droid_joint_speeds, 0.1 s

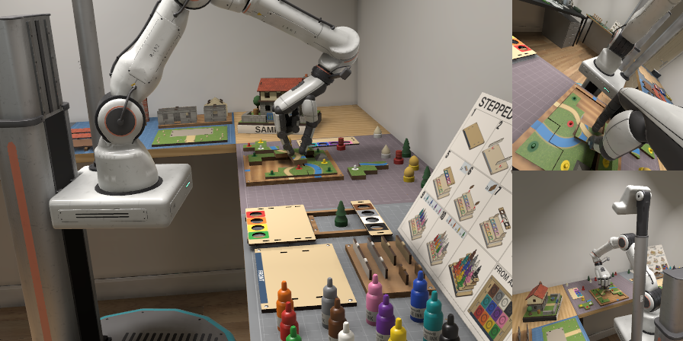R joints -18 28 91 -36 120 148, 484 136 53, 1 -2 -100, -99 -16 -1, 1, tips 21 49 177, 23 81 179, 9 63 92, -14 61 82, -31 58 74. Torso joints 398. Base. Camera 542 -1332 464, -11 95 -30, 99 10 -5

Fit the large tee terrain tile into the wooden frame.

[0.05, -0.02, 0.04, 0.10, -0.04, 0.14, 1.00, 0.000, 0.000, 0.000, 0.000, 0.000, 0.000, 0.000, 0.000, 0.000, 0.000, 0.000, 0.000, 0.000, 0.000, 0.000, 0.000, 0.000, 0.000, 0.00]
